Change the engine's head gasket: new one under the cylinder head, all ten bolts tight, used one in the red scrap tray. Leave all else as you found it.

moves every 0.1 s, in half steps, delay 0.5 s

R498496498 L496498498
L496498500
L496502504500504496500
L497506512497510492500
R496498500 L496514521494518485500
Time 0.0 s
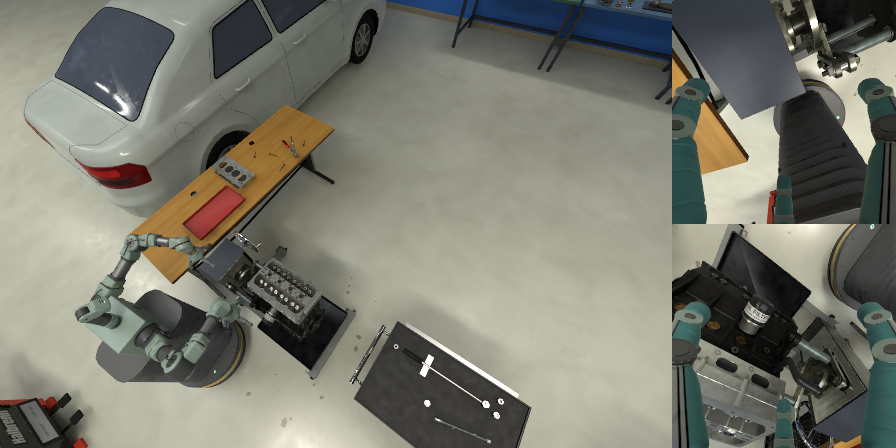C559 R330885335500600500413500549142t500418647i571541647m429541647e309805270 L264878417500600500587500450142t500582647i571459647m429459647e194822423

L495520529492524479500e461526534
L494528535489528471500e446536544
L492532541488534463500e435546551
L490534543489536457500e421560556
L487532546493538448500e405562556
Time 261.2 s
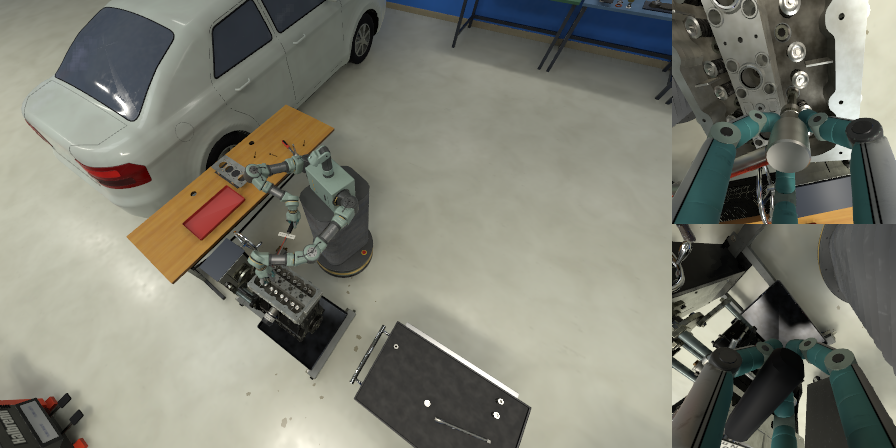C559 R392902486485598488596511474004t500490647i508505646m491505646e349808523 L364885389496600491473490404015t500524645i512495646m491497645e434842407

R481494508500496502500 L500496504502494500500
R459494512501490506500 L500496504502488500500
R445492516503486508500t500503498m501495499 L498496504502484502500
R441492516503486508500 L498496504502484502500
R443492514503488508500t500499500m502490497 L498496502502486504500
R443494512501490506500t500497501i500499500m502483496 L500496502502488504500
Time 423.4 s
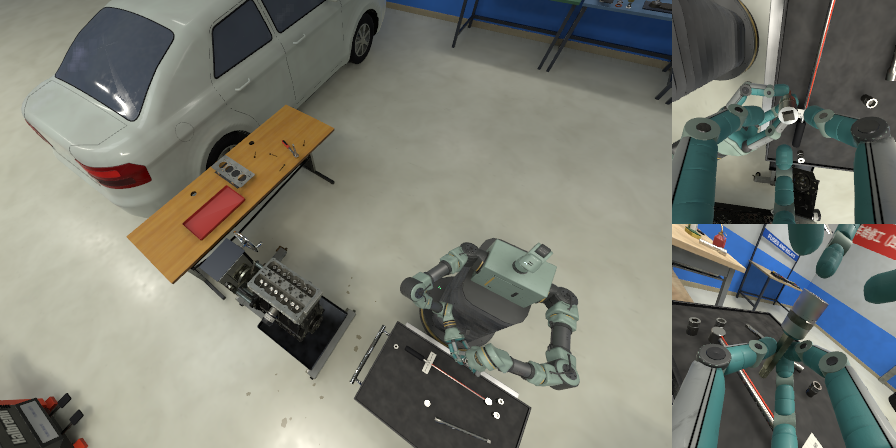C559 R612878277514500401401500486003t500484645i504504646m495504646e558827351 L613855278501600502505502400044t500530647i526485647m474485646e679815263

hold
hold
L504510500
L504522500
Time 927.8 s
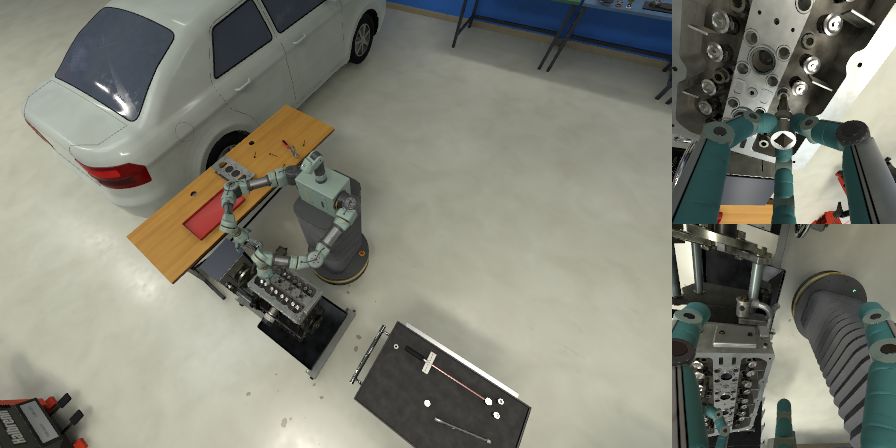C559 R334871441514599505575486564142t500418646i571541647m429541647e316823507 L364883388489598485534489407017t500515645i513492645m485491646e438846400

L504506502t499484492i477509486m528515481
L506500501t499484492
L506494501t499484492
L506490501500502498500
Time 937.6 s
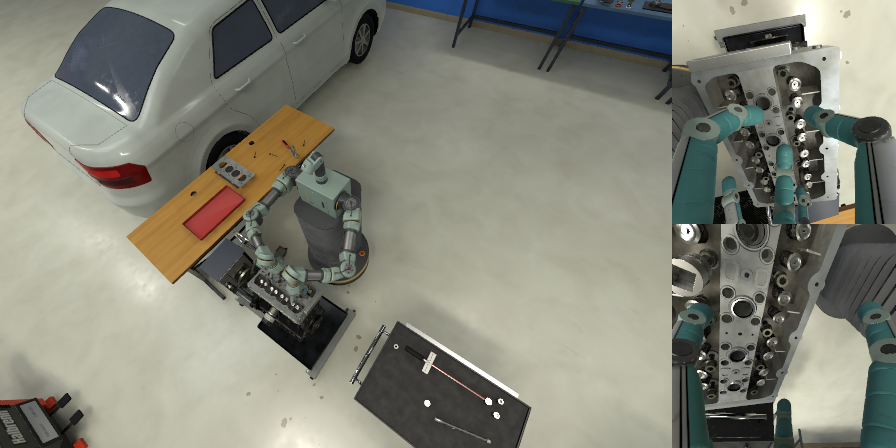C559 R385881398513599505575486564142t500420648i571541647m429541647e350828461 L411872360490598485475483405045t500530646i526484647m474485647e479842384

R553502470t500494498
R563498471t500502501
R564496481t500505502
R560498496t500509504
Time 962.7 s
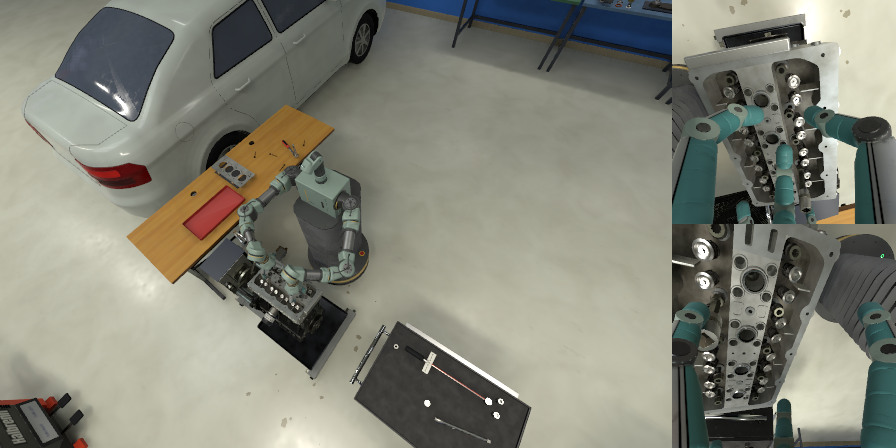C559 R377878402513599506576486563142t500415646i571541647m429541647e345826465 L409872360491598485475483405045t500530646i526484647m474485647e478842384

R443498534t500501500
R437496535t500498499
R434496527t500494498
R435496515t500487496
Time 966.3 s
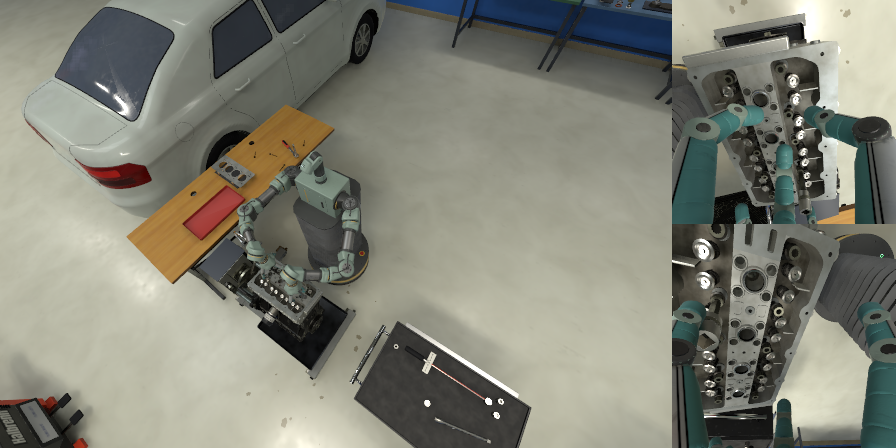C559 R376878402514599506575486564142t500414645i571541647m429541647e343825466 L409873360491598485475483405045t500530646i526484647m474485647e478842384

R443496534t500500501
R437498535t500497499
R434496527
R435496515t500488495
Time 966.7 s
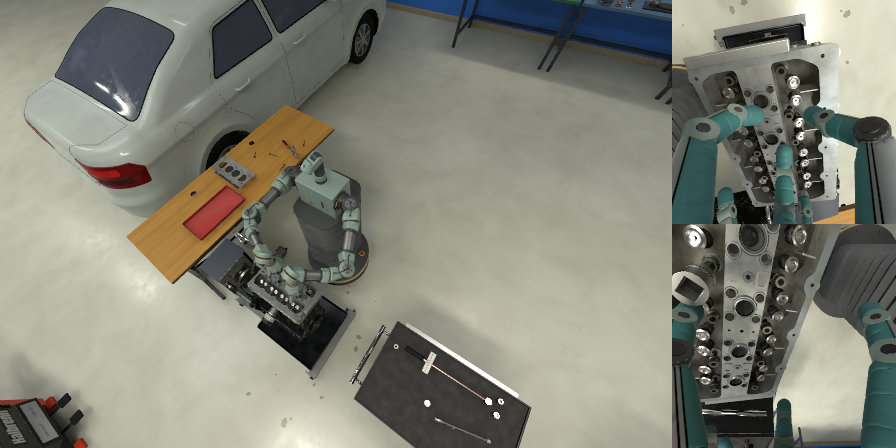C559 R386878398514599506575486564142t500417646i571541647m429541647e350825461 L410872360490598485475483405045t500530646i526484647m474485647e478842384

R471496495t500484494
R522498482t500493497
R555498472t500499500
R563496471t500502501
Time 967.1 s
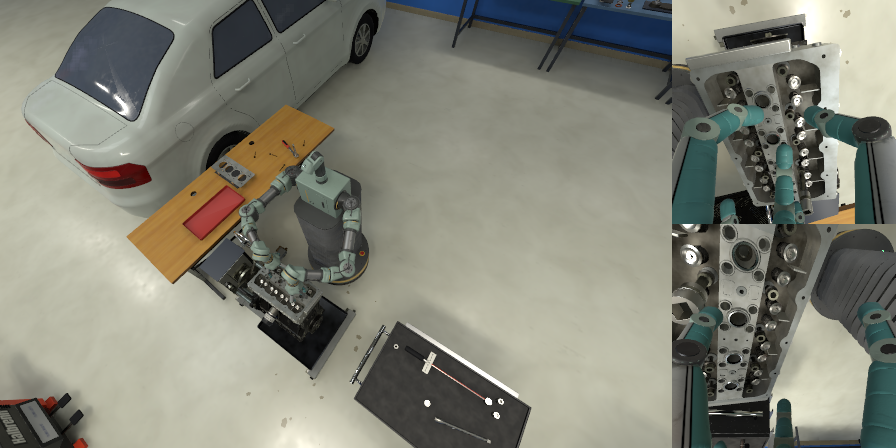C559 R379877404514599505574486565140t500430651i571541647m429541647e343825466 L410872360490598485475483405045t500530646i526484647m474485647e478842384

R564496479t500506502
R564498493t500511505
R525500511t500513506
R478498524t500505502
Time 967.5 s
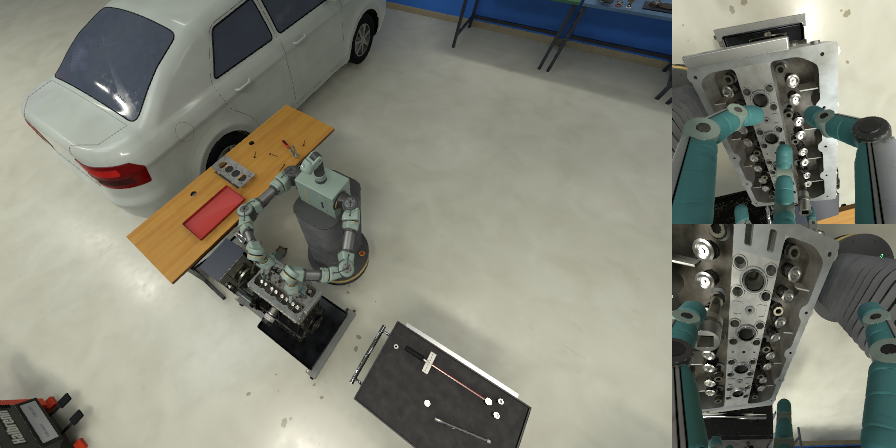C559 R377877402514599506576486564142t500413644i571541647m429541647e345825465 L409873360491598485475483405045t500530646i526484647m474485647e478842384

R443496532t500499500
R437496535t500498499
R434496527t500495498
R431496517t500489496
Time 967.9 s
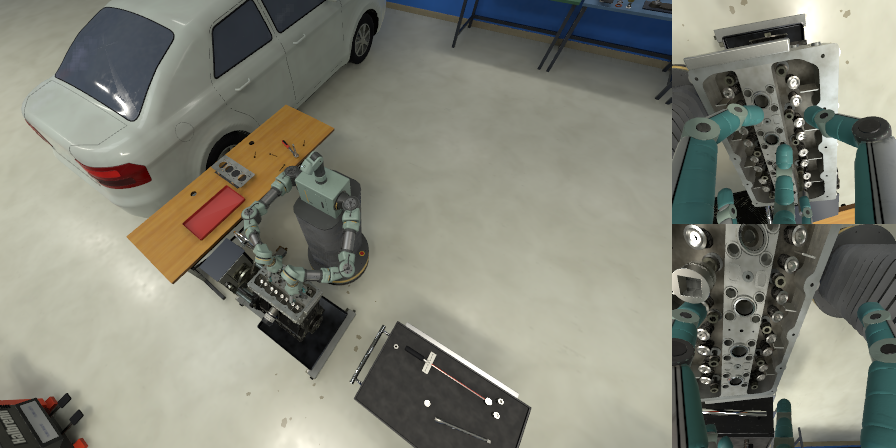C559 R386877398513599506575486564142t500418647i571541647m429541647e350825461 L410872360490598485475483405045t500530646i526484647m474485647e478842384

R448496505t500485495
Rt500494497
Rt500500499
Rt500502501
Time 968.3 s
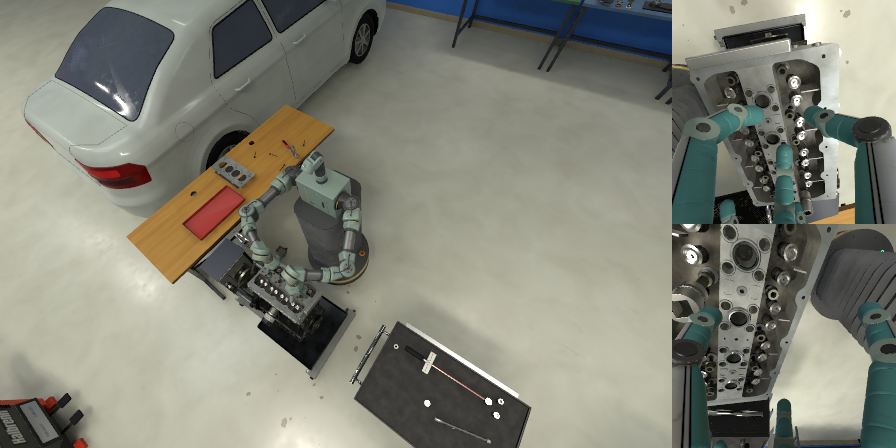C559 R380877403514599505574486565141t500429650i571541647m429541647e345825464 L410872360490598485475483405045t500530646i526484647m474485647e478842384

hold
R500496504
hold
R510500497
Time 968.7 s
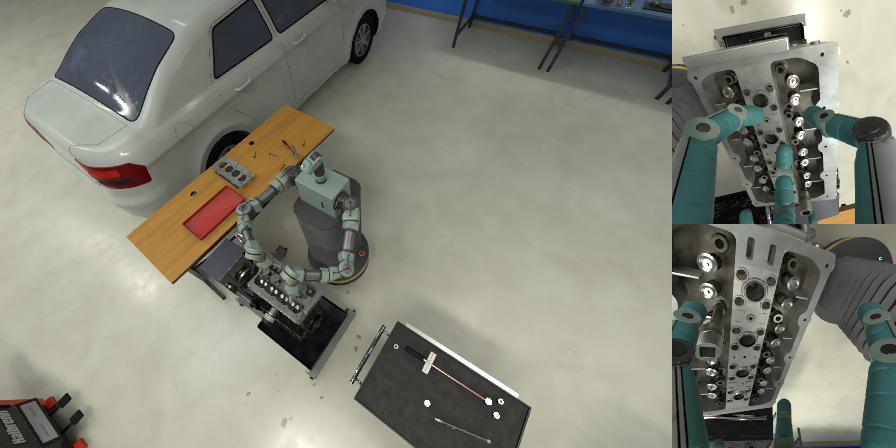C559 R372877404514599505575486564142t500416646i571541647m429541647e341825468 L409873360491598485475483405045t500530646i526484647m474485647e478842384

R533502485
R552502474
R559500470
R558500474t500501500
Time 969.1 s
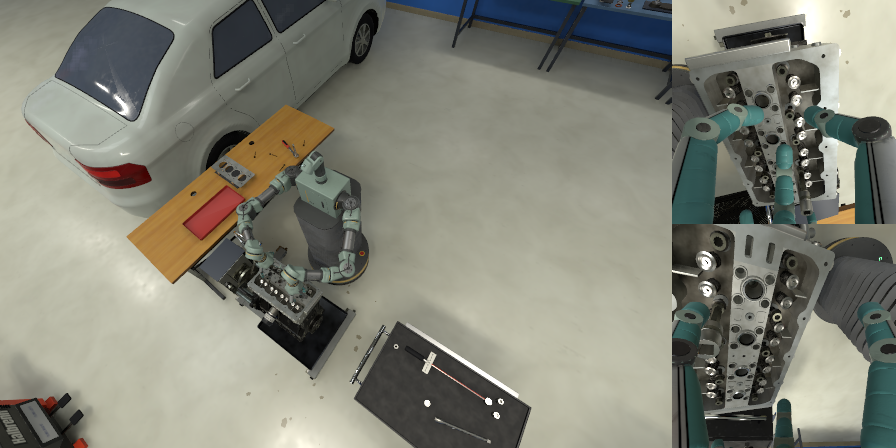C559 R372877404514599505575486564142t500418647i571541647m429541647e341825468 L410872360490598485475483405045t500530646i526484647m474485647e478842384

R567500483
R548500501t500511505
R504498520t500511505
R459496530t500503501
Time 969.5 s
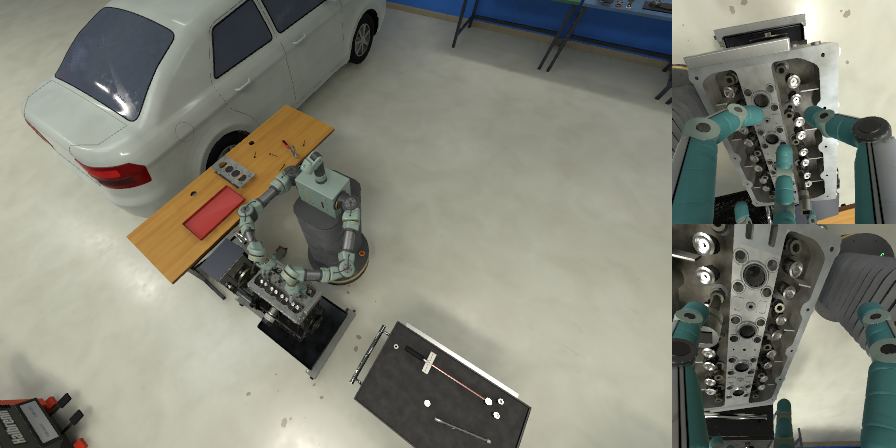C559 R377877401513599506576486564142t500415646i571541647m429541647e344825465 L409872360491598485475483405045t500530646i526484647m474485647e478842384

R439496536t500499500
R437498533t500497499
R428496522t500490497
R442496502t500484494
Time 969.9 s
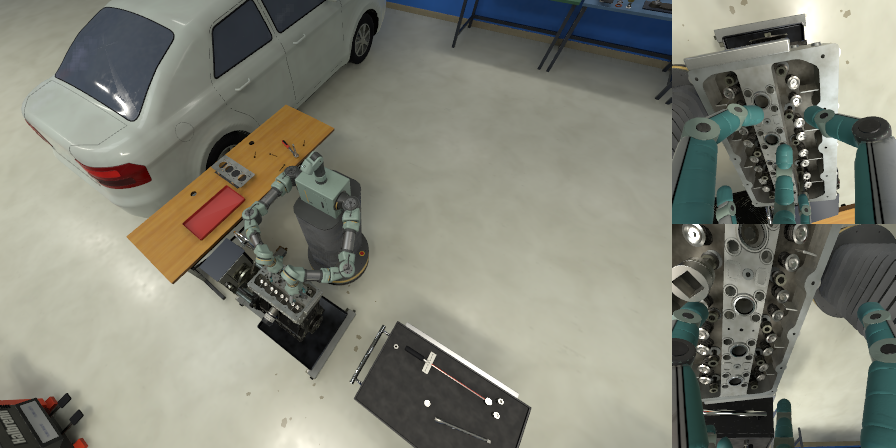C559 R386878398513599506575486564142t500418647i571541647m429541647e351825460 L410872360490598485475483405045t500530646i526484647m474485647e478842384

R480496484t500483493
R525498473t500497498
R547496473t500502501
R552496474t500504502
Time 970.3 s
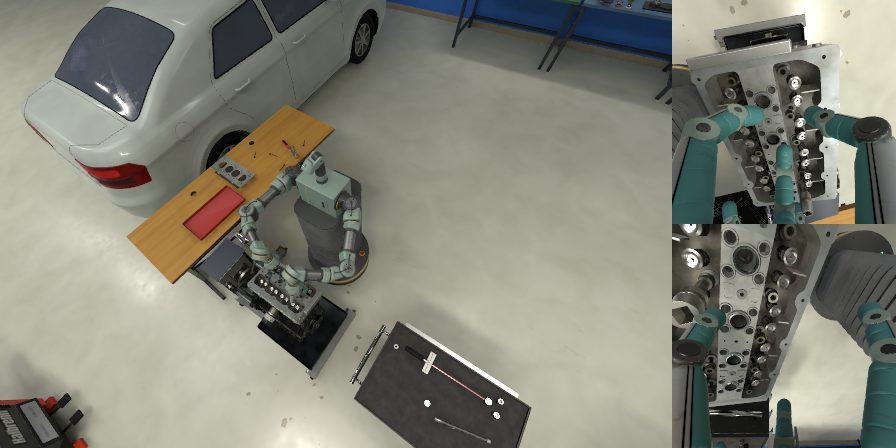C559 R379877404514599505574486566139t500431651i571541647m429541647e344826465 L410872360490598485475483405045t500530646i526484647m474485647e478842384

R552496474
R557500486t500506503
R557504510t500508503
R535504529t500503501
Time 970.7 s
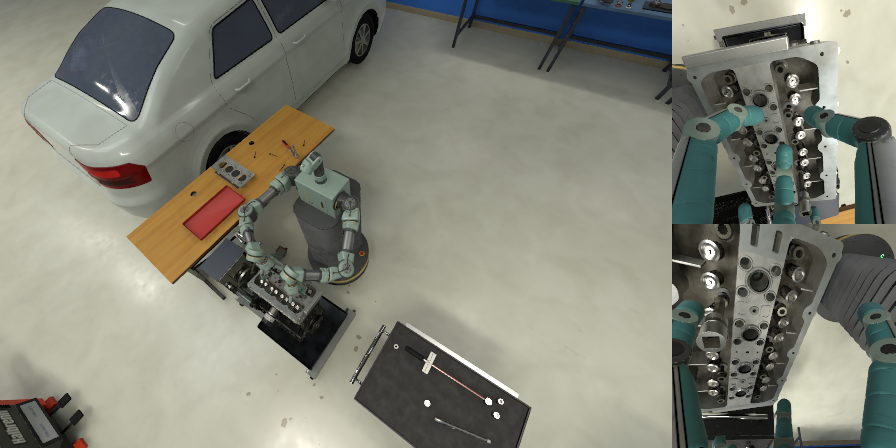C559 R375877401514599506575486564142t500415645i571541647m429541647e344826465 L409873360491598485475483405045t500530646i526484647m474485647e478842384

R498502536t500500499
R465498534t500498499
R449498531
R451496531
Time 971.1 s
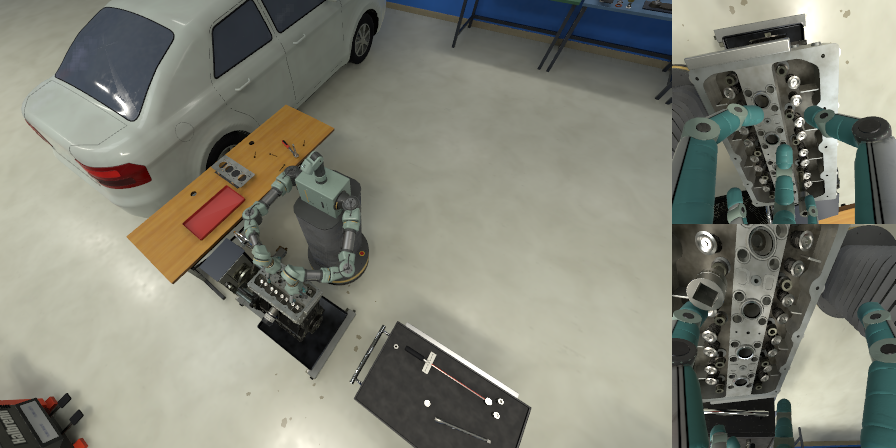C559 R386877397514599506575486564142t500418647i571541647m429541647e352825459 L410872360490598485475483405045t500530646i526484647m474485647e478842384

R447498534
R442496520t500493498
R439492496t500492498
R461490478t500498499
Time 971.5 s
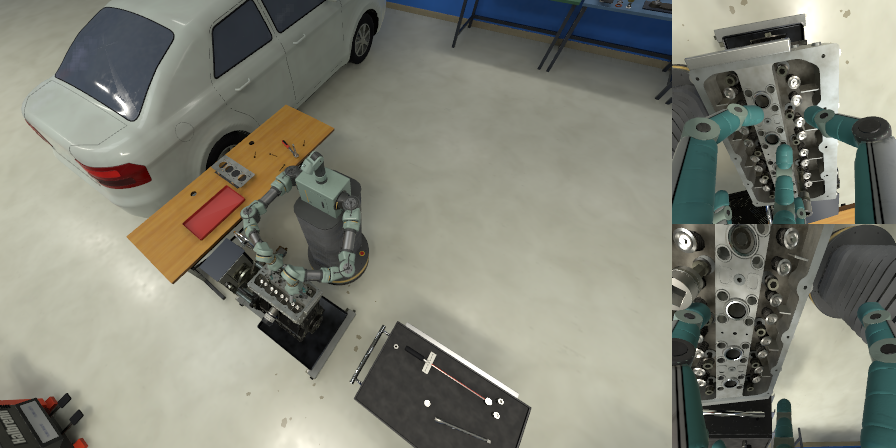C559 R384878402514599505575486564142t500419647i571541647m429541647e348826462 L409872360490598485475483405045t500530646i526484647m474485647e478842384

R501492472t500501500
R536496474
R552496474
R550496475
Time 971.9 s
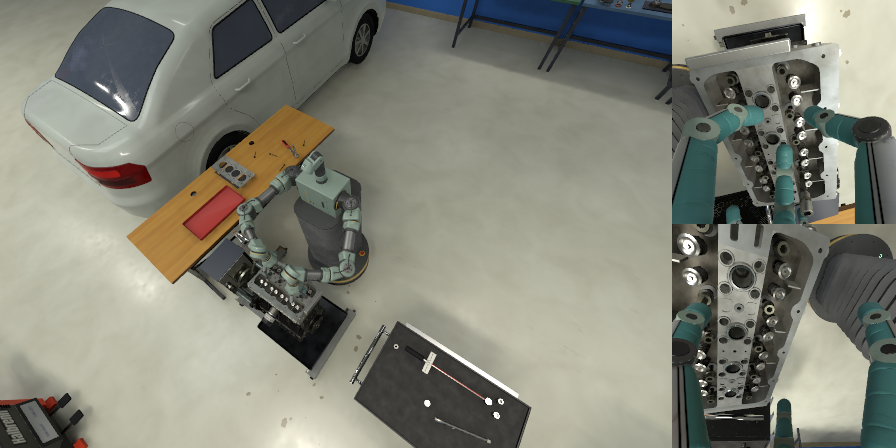C559 R376878406514599505575486564142t500418647i571541647m429541647e341826468 L409872360490598485475483405045t500530646i526484647m474485647e478842384

R551496473
R557500486t500506503
R559504510t500507503
R537506530e494500503
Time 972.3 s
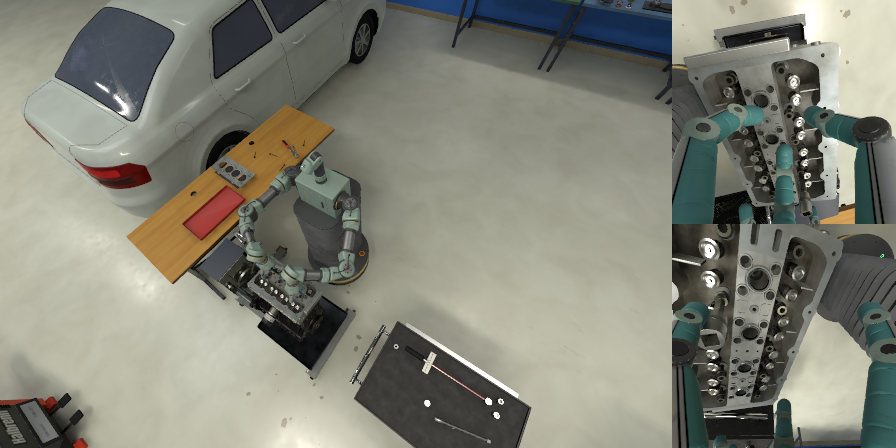C559 R375877401514599506575486564142t500417646i571541647m429541647e344826465 L409872360491598485475483405045t500530646i526484647m474485647e478842384

R500502536t500501500
R465498534t500499500
R449496531
R449498531
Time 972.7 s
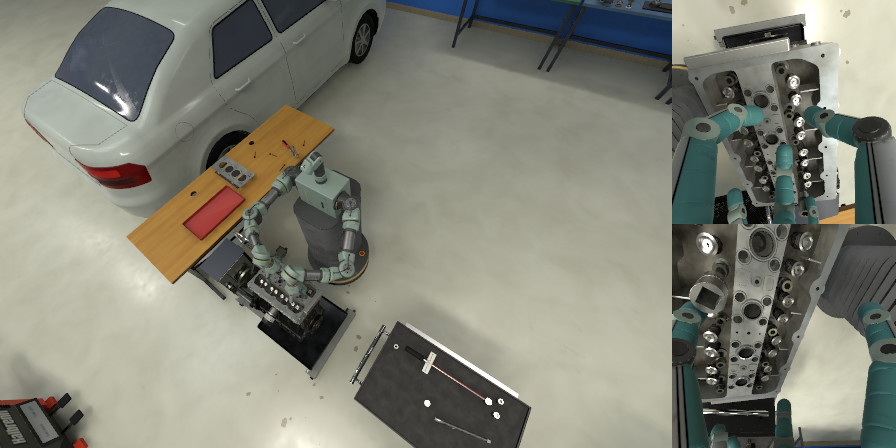C559 R384877396514599506575486564142t500417647i571541647m429541647e351825460 L409872360491598485475483405045t500530646i526484647m474485647e478842384

R447498532t500497498
R442496520t500493497
R441490498t500492497
R463490478t500498499
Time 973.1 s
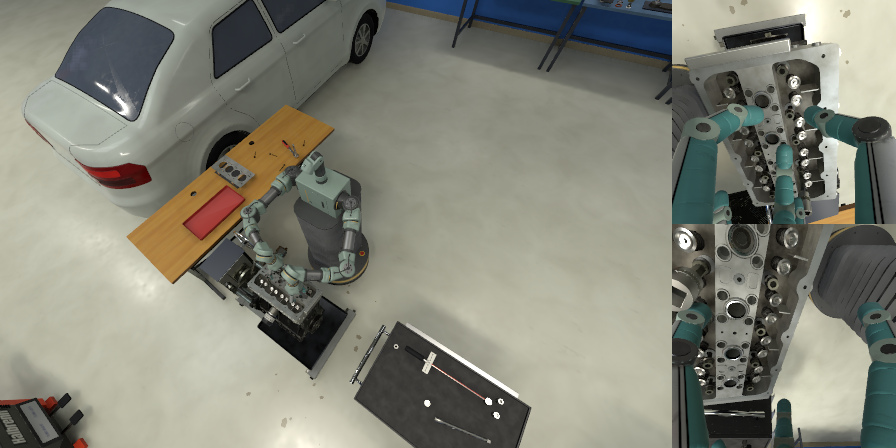C559 R385878402514599505575486564142t500419647i571541647m429541647e348825462 L410872360490598485475483405045t500530646i526484647m474485647e478842384

R501492472
R535496472
R550496475
R550496475
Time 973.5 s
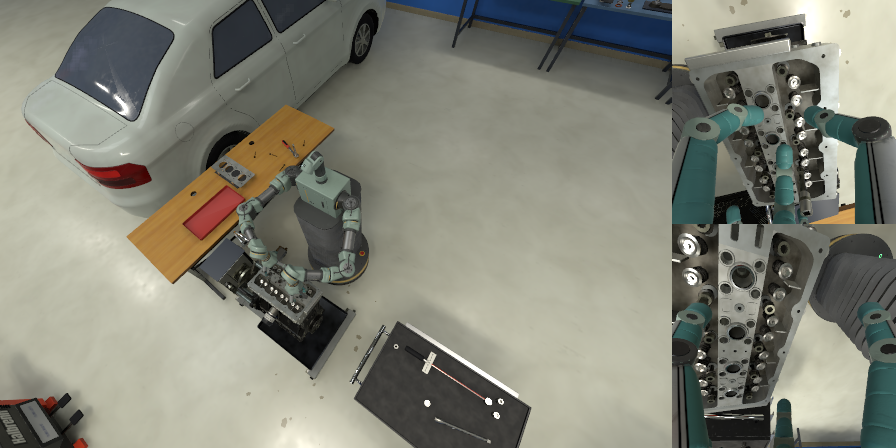C559 R376878406514599505575486564142t500418647i571541647m429541647e341825468 L409872360490598485475483405045t500530646i526484647m474485647e478842384

R552496474t500502501
R557500486t500506503
R559504508t500507503
R535506529t500503501
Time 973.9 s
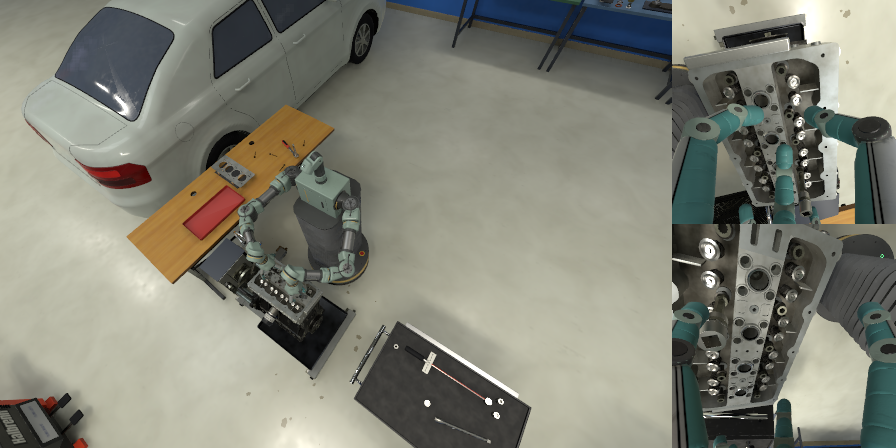C559 R376877401514599506575486564142t500417646i571541647m429541647e344825465 L409872360491598485475483405045t500530646i526484647m474485647e478842384

R500502536t500500499
R463498534t500499500
R451496533t500499500
R451498533
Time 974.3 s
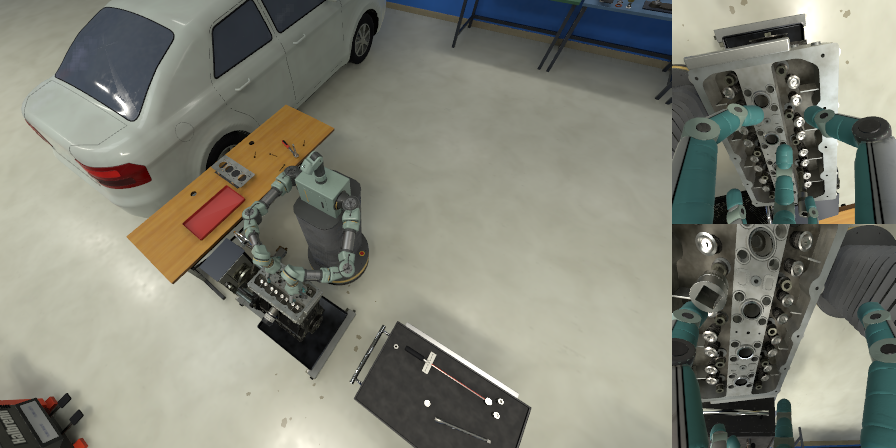C559 R384877397514599506575486564142t500418647i571541647m429541647e351825460 L409872360491598485475483405045t500530646i526484647m474485647e478842384

R445498534t500496499
R440496520t500493497
R437492496t500492497
R454490483t500497499
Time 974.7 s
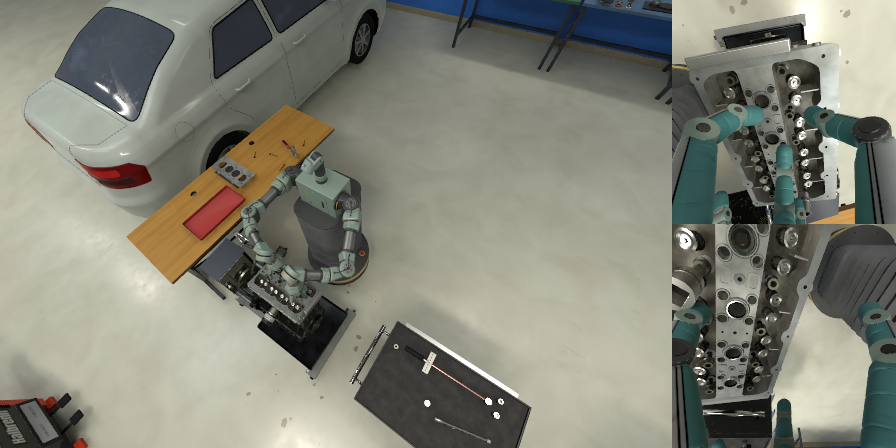C559 R385878402514599505575486564142t500419647i571541647m429541647e348825462 L409872360490598485475483405045t500530646i526484647m474485647e478842384

R474492485t500501500
hold
hold
hold
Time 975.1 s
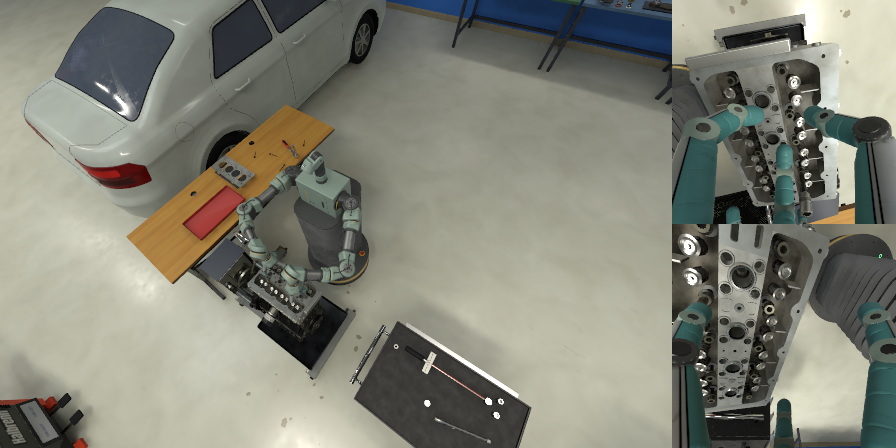C559 R376877406514599505575486565142t500418647i571541647m429541647e341825468 L409872360490598485475483405045t500530646i526484647m474485647e478842384

hold
hold
hold
R502496502
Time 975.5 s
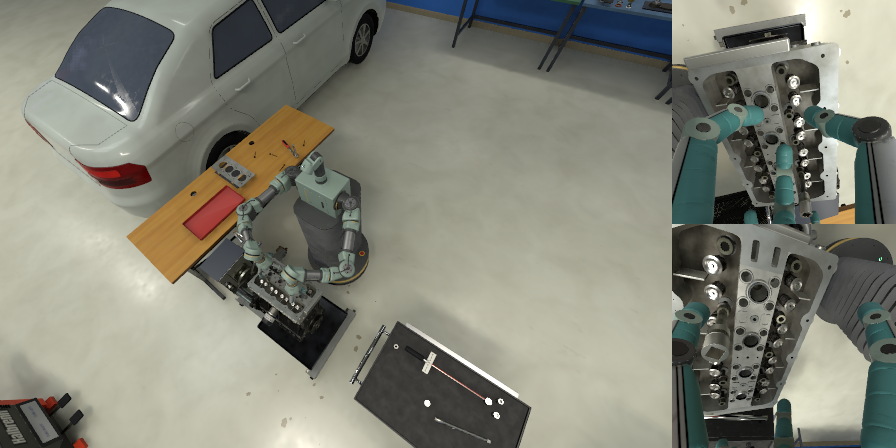C559 R371877403514599506575486564142t500418646i571541647m429541647e342825467 L410872360490598485475483405045t500530646i526484647m474485647e478842384

hold
hold
R500496502
hold
hold
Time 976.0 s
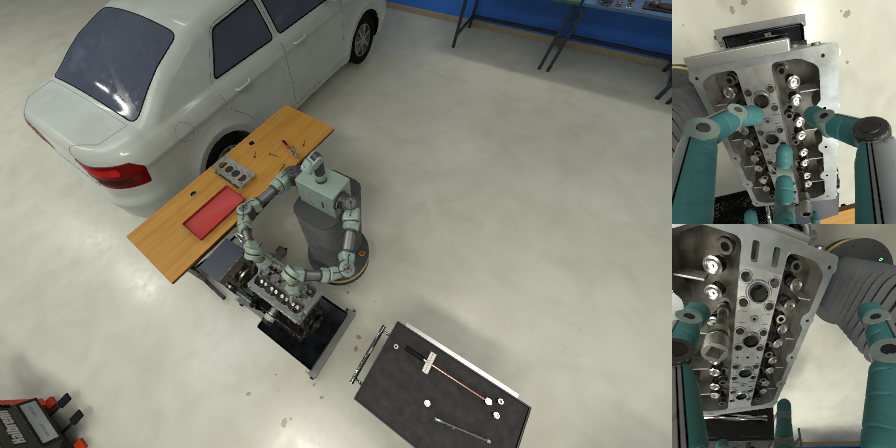C559 R371877403514599505575486564142t500418646i571541647m429541647e342825467 L409872360491598485475483405045t500530646i526484647m474485647e478842384

R520500496
R537502488
R552502478
R550500475
R551498473
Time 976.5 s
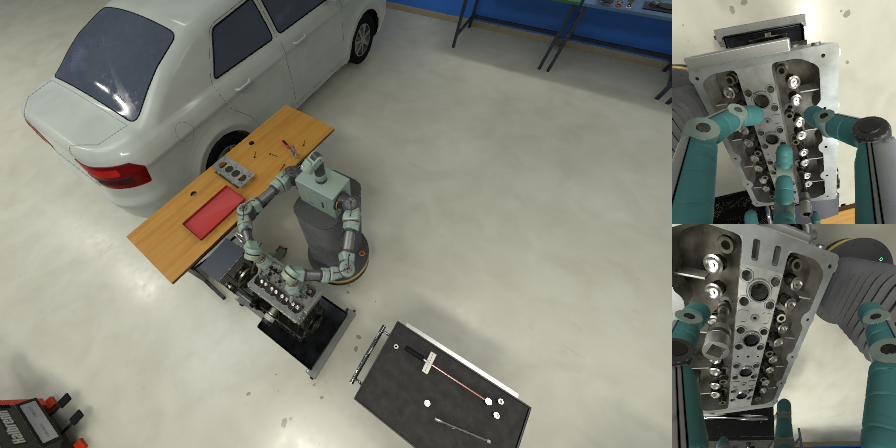C559 R371876403514599505575486564142t500418646i571541647m429541647e342825467 L409872360490598485475483405045t500530646i526484647m474485647e478842384

R556498476t500504502
R560500498t500507504
R550504521t500506503
R518502534t500501501
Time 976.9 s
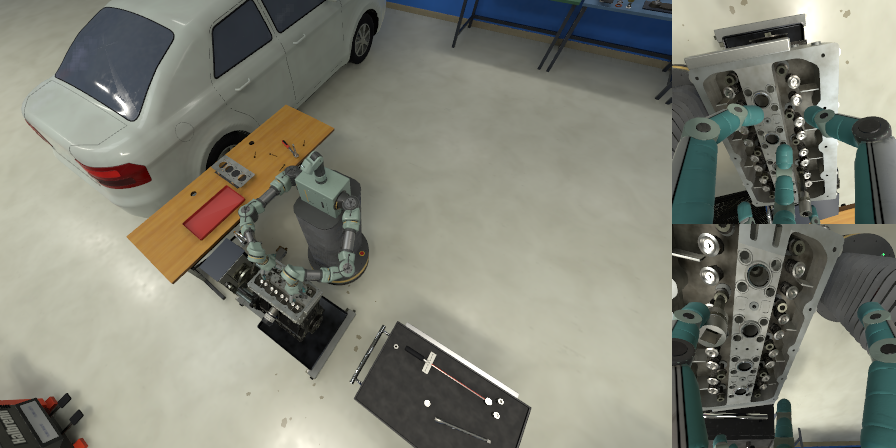C559 R376877400513599506576486564142t500416646i571541647m429541647e345825465 L409872360491598485475483405045t500530646i526484647m474485647e478842384

R479500534t500499499
R455498533
R449498531
R451498533
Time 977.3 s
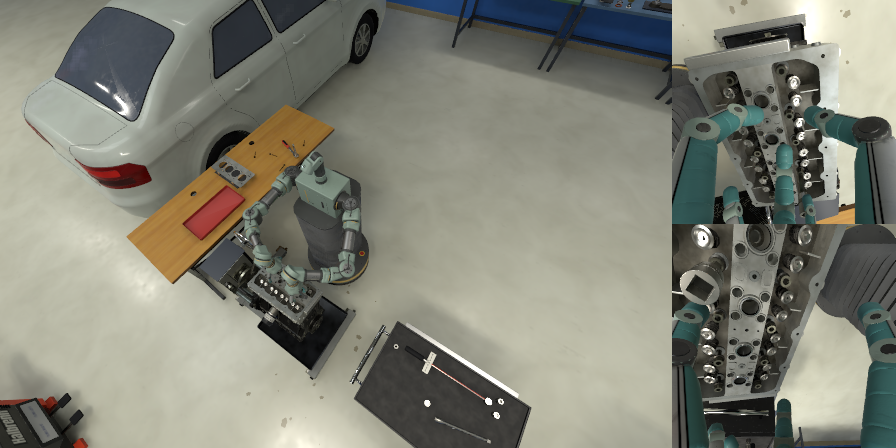C559 R386877397514599506575486564142t500418647i571541647m429541647e352825460 L410872360490598485475483405045t500530646i526484647m474485647e478842384

R445496530
R441494510t500492497
R446490486
R481492472t500499500
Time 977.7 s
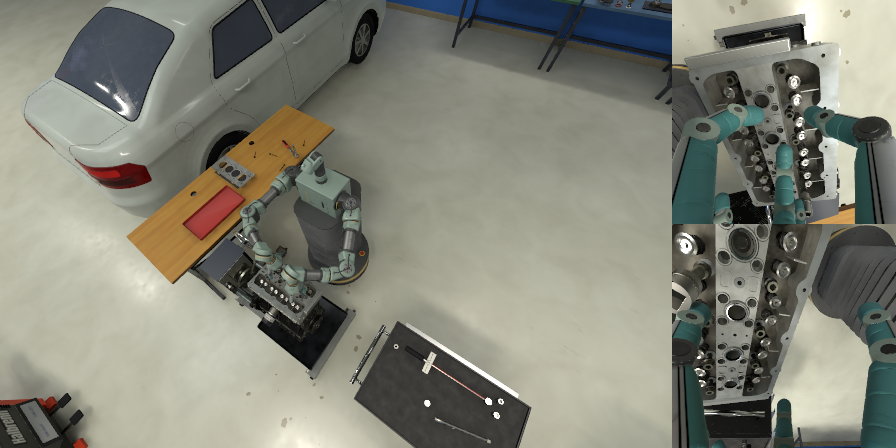C559 R383878403514599505575486565142t500422648i571541647m429541647e346825464 L409872360490598485475483405045t500530646i526484647m474485647e478842384

R519494472
R548496475
R552496476t500501500
R552496474
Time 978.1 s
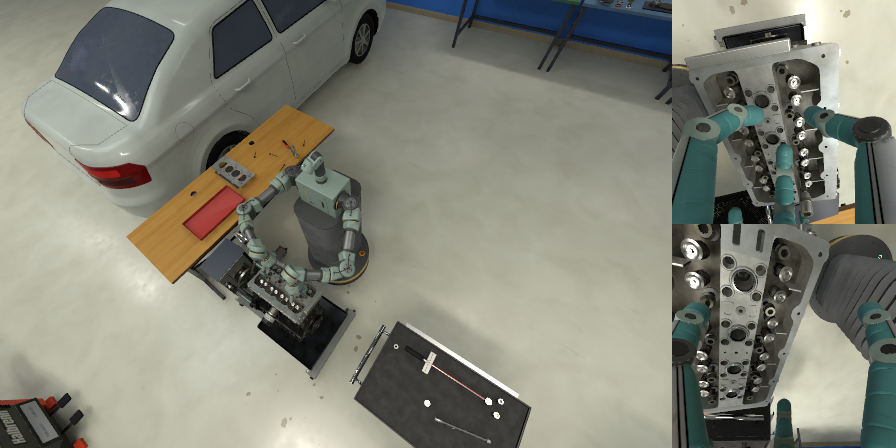C559 R375877406514599505575486564142t500418646i571541647m429541647e341826468 L409872360490598485475483405045t500530646i526484647m474485647e478842384

R554498476t500505502
R560502496t500508504
R552504521t500507503
R520504536t500502501
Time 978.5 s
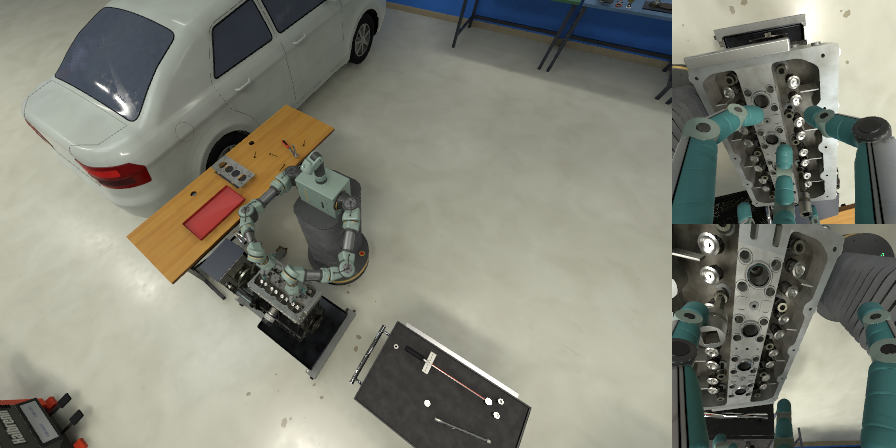C559 R376877400514599506575486564142t500415646i571541647m429541647e345825465 L409872360491598485475483405045t500530646i526484647m474485647e478842384

R480500536t500499499
R453498533
R449496531
R451496531
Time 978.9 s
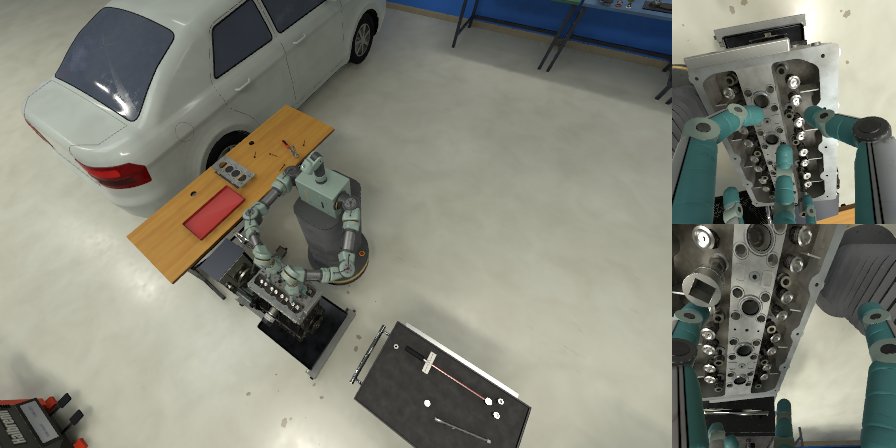C559 R386877397514599506575486564142t500418647i571541647m429541647e352825460 L410872360490598485475483405045t500530646i526484647m474485647e478842384

R445496528t500494498
R441494508
R444492488
R462492482t500499500
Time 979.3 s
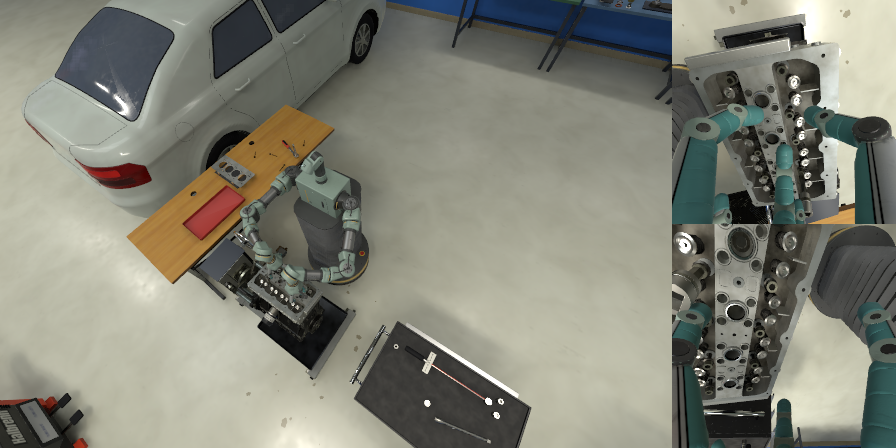C559 R384878402514599505575486565142t500421648i571541647m429541647e347825463 L409872360490598485475483405045t500530646i526484647m474485647e478842384

Rt500501500
hold
hold
R500496504
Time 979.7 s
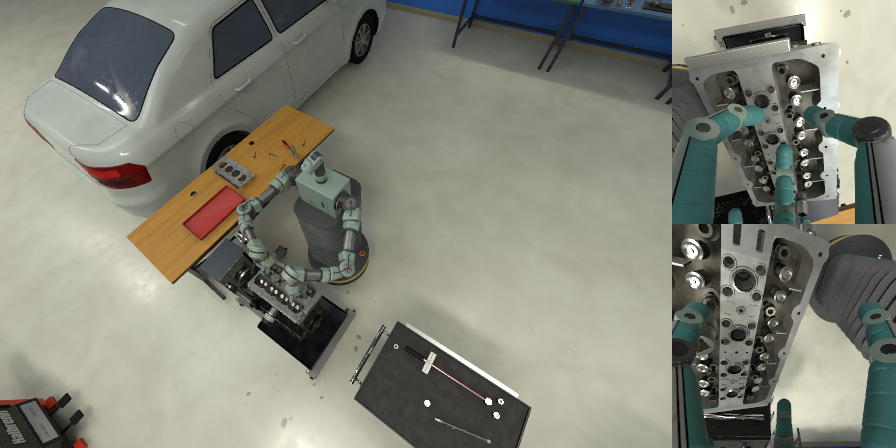C559 R375877406514599505575486564142t500417646i571541647m429541647e341826468 L409872360491598485475483405045t500530646i526484647m474485647e478842384

hold
hold
R499468510
R492442523
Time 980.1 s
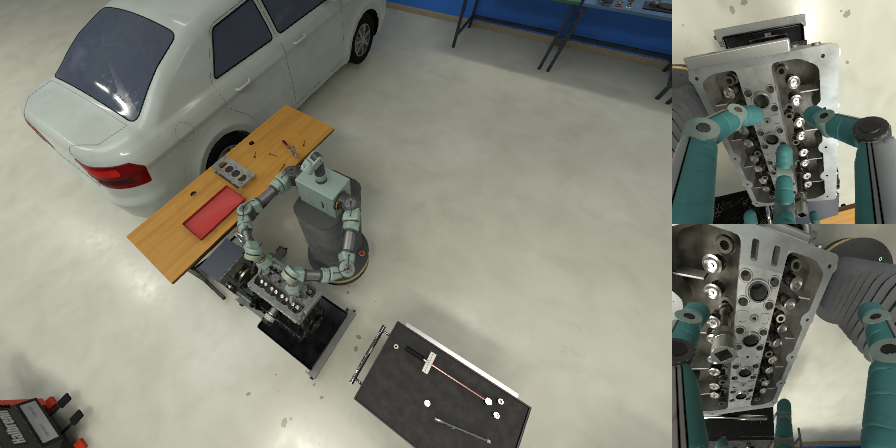C559 R371877403514599506575486564142t500418646i571541647m429541647e342826467 L409872360490598485475483405045t500530646i526484647m474485647e478842384

R469442546
R443470566 L495496509500502500500
R420494583 L467496528500512498500
R413502588 L431494551498522496500
R411504588 L407492568495530494500
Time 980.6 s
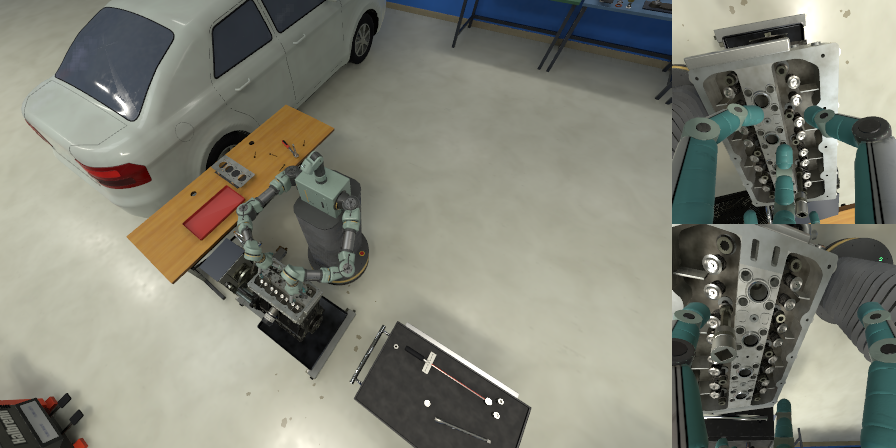C559 R371874404514599506575486564142t500418646i571541647m429541647e341823468 L409872360491598485475483405045t500530646i526484647m474485647e478842384

R413506588 L399492573495534494500
R415504587 L401494573497534494500
R416504585 L401494573498534496500
R418502585 L403494570496534496500
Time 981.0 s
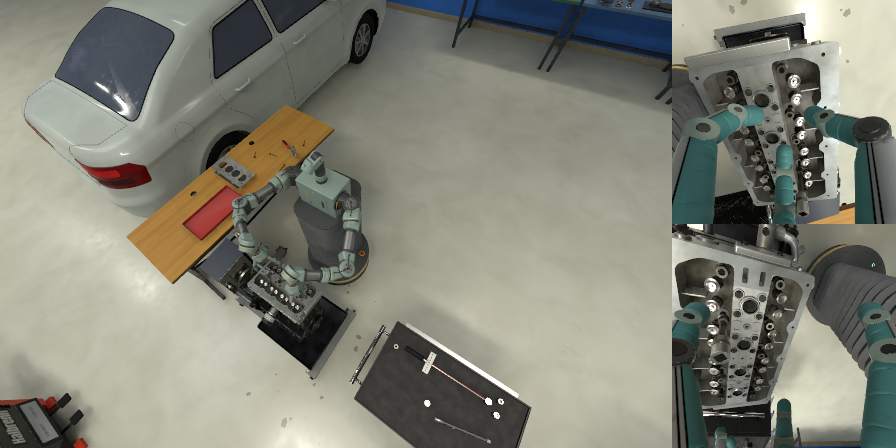C559 R363869413513599505575487564142t500418646i571541647m429541647e333820476 L408872361490598485474483405045t500530646i526484647m474485647e477842384

R422502581 L403494570496534496500
R446500558 L403494570496534496500
L409492568498532496500
L437494549498524498500
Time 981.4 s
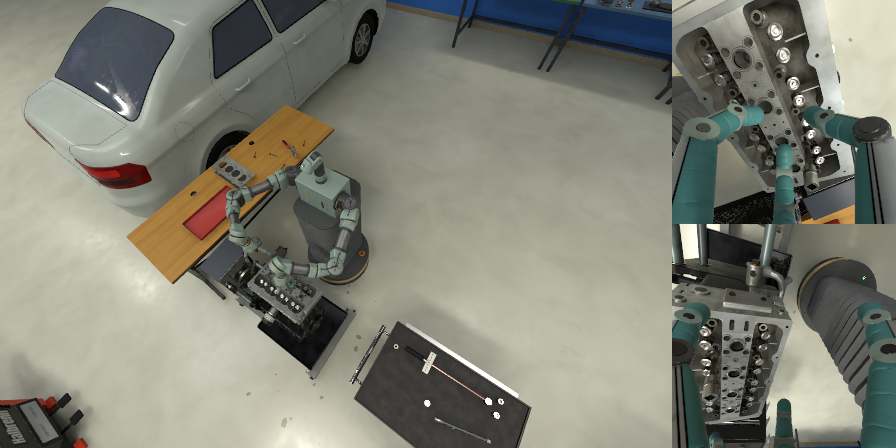C559 R346870429514599505575486564142t500418646i571541647m429541647e320823496 L389872374491599485453483413045t500530646i526484647m474485647e458840389

hold
hold
hold
hold
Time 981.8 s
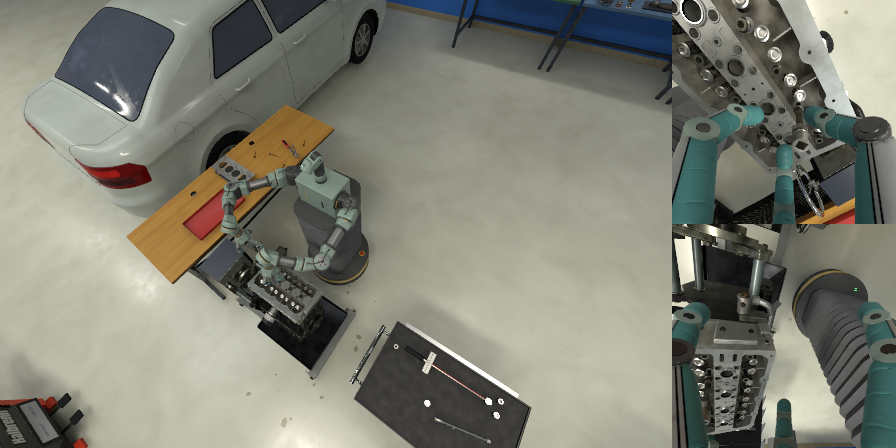C559 R334871441514599505575486564142t500418646i571541647m429541647e316824507 L374871385491598485438483423045t500530646i526484647m474485647e445839395

hold
hold
hold
L506498499
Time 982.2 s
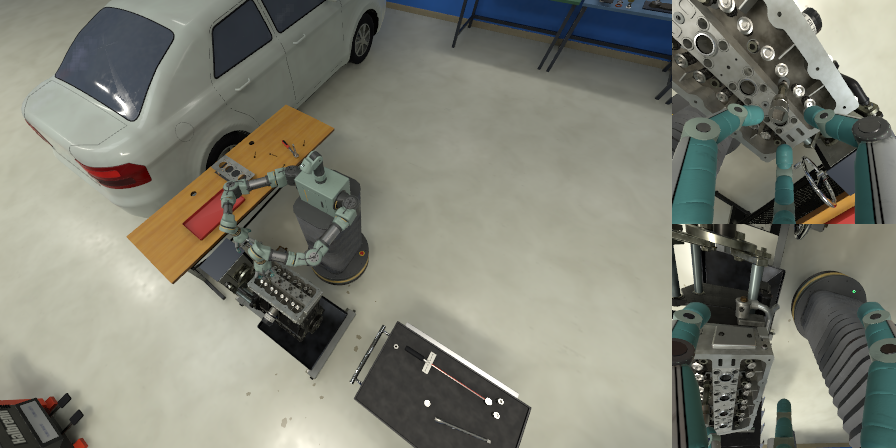C559 R333871442514599505575486564142t500418646i571541647m429541647e315824508 L365871391491598485430483431045t500530646i526484647m474485647e437838400

hold
hold
hold
hold
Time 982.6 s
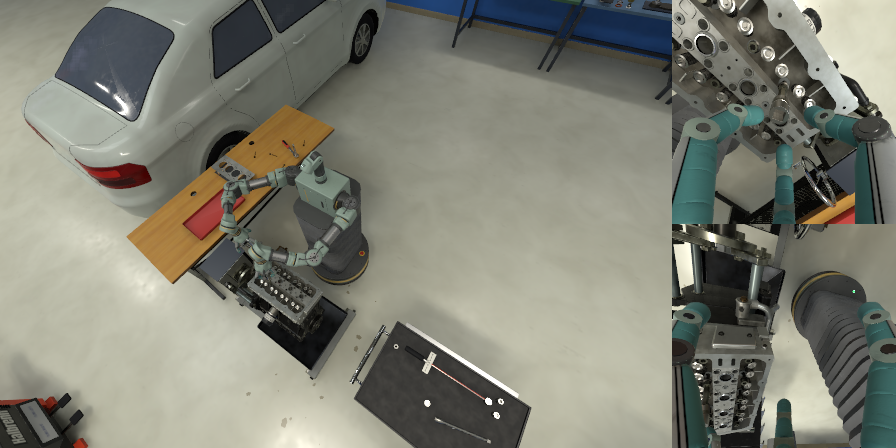C559 R333871442514599505575486564142t500418646i571541647m429541647e315824508 L366871391490598485430483430045t500530646i526484647m474485647e437838400

L504508502
L504520500
L506532497
L506534497
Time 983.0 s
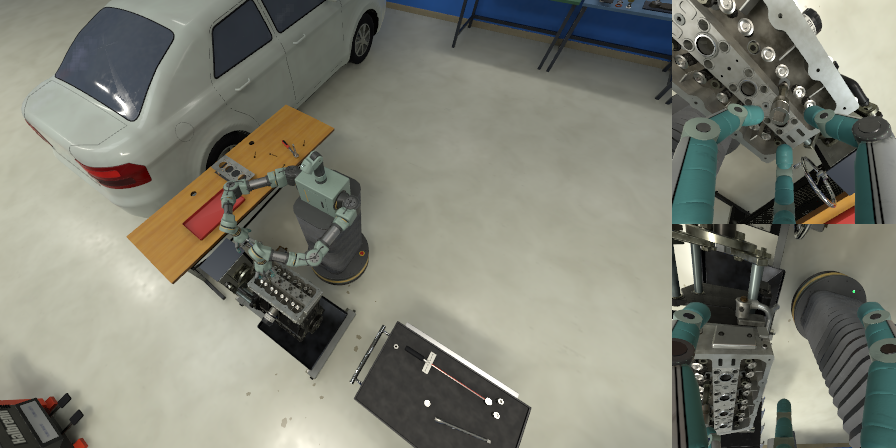C559 R333871442514599505575486564142t500418646i571541647m429541647e315824508 L366871390490598485430483430045t500530646i526484647m474485647e437839400

L506534497
L504532498
L504522500
hold
hold
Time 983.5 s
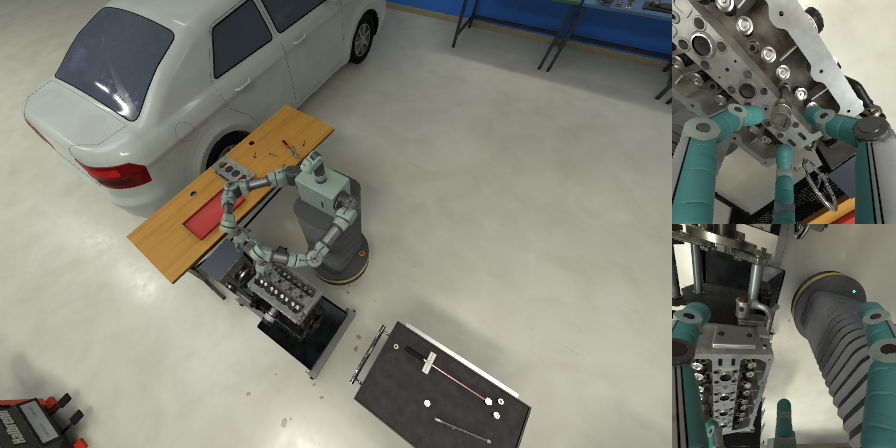C559 R333871442514599505575486564142t500418646i571541647m429541647e315824508 L366875390490598485430483430045t500530646i526484647m474485647e438841400

hold
hold
hold
L504496500
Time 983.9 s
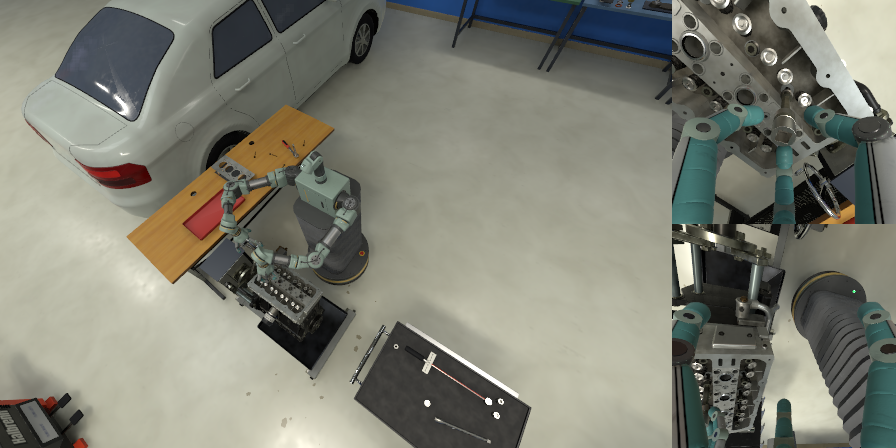C559 R333871442514599505575486564142t500418646i571541647m429541647e315824508 L366880389490598485430483430045t500530646i526484647m474485647e438846400

L506496499
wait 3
Lt500497501i496503500m504502500
Lt500489501i489507500m511506500
Lt500488500i489507500m511506500
Lt500495498i494503498m506503498
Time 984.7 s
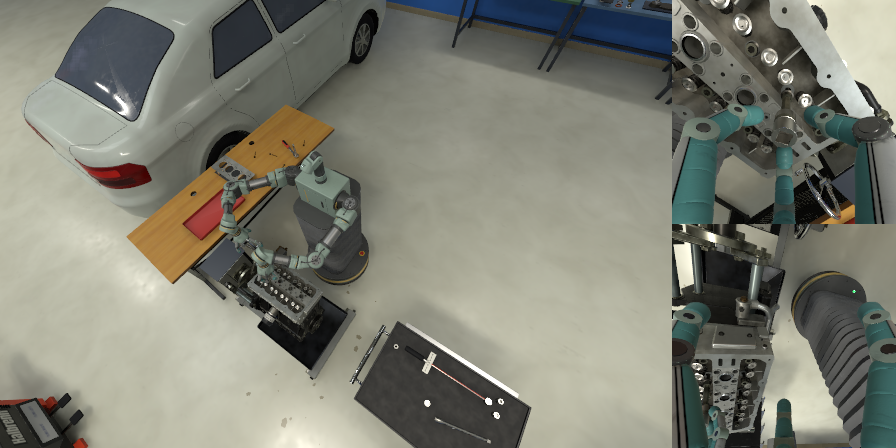C559 R333871442514599505575486564142t500418646i571541647m429541647e315824508 L366880389490598485430483430045t500530646i526484647m474485647e439846400

Lt500485493i481511490m519511490
Lt500496499i495503498m505503498
Lt500488496i485509493m514508493
Lt500477488i473516481m527515481
